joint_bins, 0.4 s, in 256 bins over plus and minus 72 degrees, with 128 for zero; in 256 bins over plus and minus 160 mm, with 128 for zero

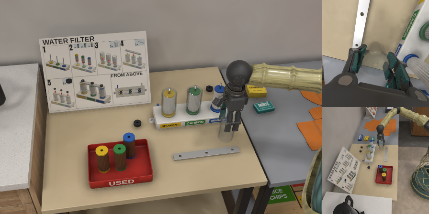R joints 147 88 33 119 92 89 -19, 551 -530 89, 0 1 -100, 75 -66 -1, 56. Torso joints 563. Camera 135 426 1132, 44 -57 -70, -78 -63 2

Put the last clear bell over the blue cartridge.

133 127 132 127 133 135 128 106 128
